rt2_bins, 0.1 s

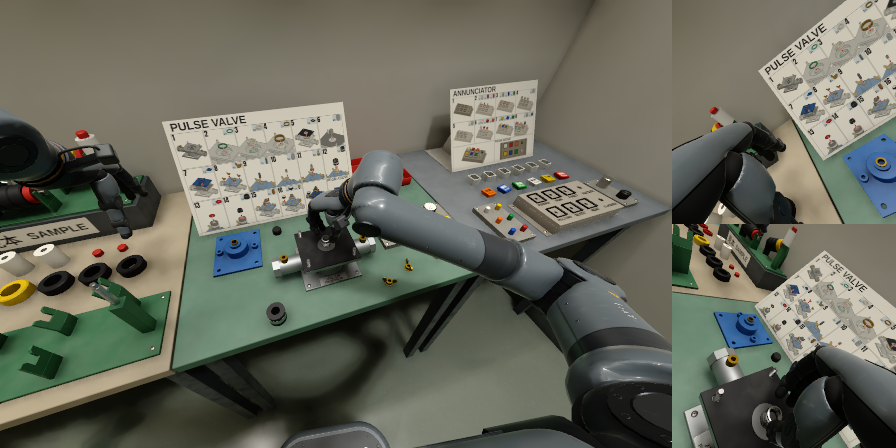R 515 -41 122, 0 3 -100, 76 64 2, 25, tips 17 26 123, 25 68 124, 6 68 124, -13 42 58. L 521 328 234, 1 -1 -100, -97 -26 0, 96, tips 17 13 122, 29 -106 123, 6 -107 125, -18 -107 121. Base. Head -8 45. Camera 131 -11 536, 70 -10 -71, -14 -99 0

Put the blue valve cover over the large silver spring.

0 128 128 129 128 128 128 175 128 128 128 128 128 128 128 128 128 128 128 129 128 128 128 128 128 128 0 128 128 128 128 128 128 128 128 128 128 128 128 128 128 128 128 128
